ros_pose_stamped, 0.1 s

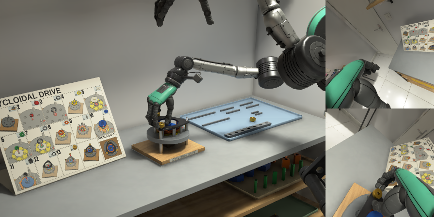R 585 -255 933, 1 -2 -100, 83 56 0, 29, tips 15 25 124, 24 68 125, 6 69 125, -10 40 62, -22 39 57. L 540 187 1366, 0 1 -100, -100 0 0, 96, tips 15 12 123, 21 -106 124, 4 -106 125, -13 -107 122, -28 -104 102. Base. Camera 624 1384 1572, -3 -94 -34, -100 3 0
right_pose: {position: {x: 0.5853, y: -0.2555, z: 0.9333}, orientation: {x: 0.468, y: 0.884, z: -0.004, w: 0.008}}
right_gripper: {position: 0.0287}
right_thumb: {thumb_x: 0.0146, thumb_y: 0.0248, thumb_z: 0.1245}
right_index: {index_x: 0.0240, index_y: 0.0683, index_z: 0.1253}
right_middle: {middle_x: 0.0064, middle_y: 0.0686, middle_z: 0.1255}
right_ring: {ring_x: -0.0097, ring_y: 0.0402, ring_z: 0.0623}
right_little: {little_x: -0.0216, little_y: 0.0392, little_z: 0.0569}
left_pose: {position: {x: 0.5397, y: 0.1875, z: 1.3658}, orientation: {x: -0.707, y: 0.707, z: 0.002, w: 0.002}}
left_gripper: {position: 0.0960}
left_thumb: {thumb_x: 0.0151, thumb_y: 0.0120, thumb_z: 0.1231}
left_index: {index_x: 0.0211, index_y: -0.1057, index_z: 0.1242}
left_middle: {middle_x: 0.0040, middle_y: -0.1062, middle_z: 0.1253}
left_ring: {ring_x: -0.0125, ring_y: -0.1069, ring_z: 0.1215}
left_little: {little_x: -0.0281, little_y: -0.1044, little_z: 0.1022}
base: {forward: 0.0000, left: 0.0000, turn_left: 0.000}

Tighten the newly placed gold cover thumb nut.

right_pose: {position: {x: 0.5875, y: -0.2550, z: 0.9336}, orientation: {x: 0.240, y: 0.971, z: 0.000, w: 0.005}}
right_gripper: {position: 0.0283}
right_thumb: {thumb_x: 0.0143, thumb_y: 0.0249, thumb_z: 0.1245}
right_index: {index_x: 0.0240, index_y: 0.0684, index_z: 0.1253}
right_middle: {middle_x: 0.0063, middle_y: 0.0682, middle_z: 0.1251}
right_ring: {ring_x: -0.0101, ring_y: 0.0402, ring_z: 0.0642}
right_little: {little_x: -0.0211, little_y: 0.0387, little_z: 0.0583}
left_pose: {position: {x: 0.5402, y: 0.1878, z: 1.3656}, orientation: {x: -0.707, y: 0.707, z: 0.002, w: 0.002}}
